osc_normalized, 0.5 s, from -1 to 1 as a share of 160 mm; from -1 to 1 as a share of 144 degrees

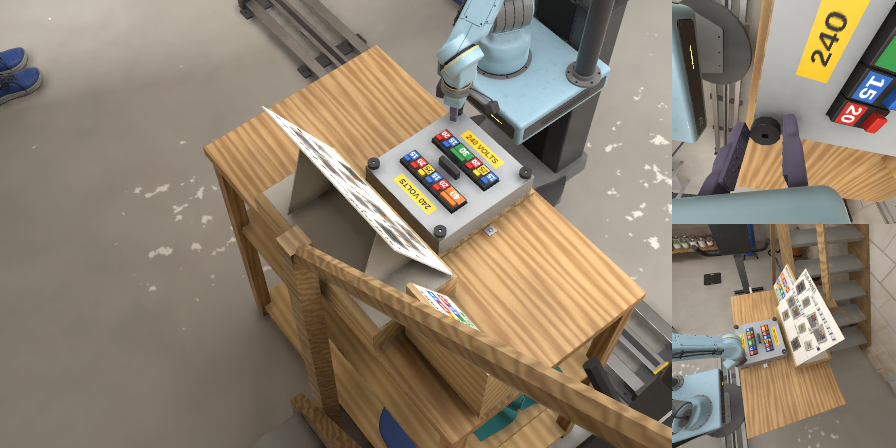R 369 172 84, 0 1 -100, 87 48 1, 36. Base. Camera 1253 1090 1613, -27 -47 -84, -81 59 -6

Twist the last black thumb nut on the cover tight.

[-0.098, 0.049, 0.000, -0.002, -0.002, 0.428, 0.00, 0.000, 0.000, 0.000]
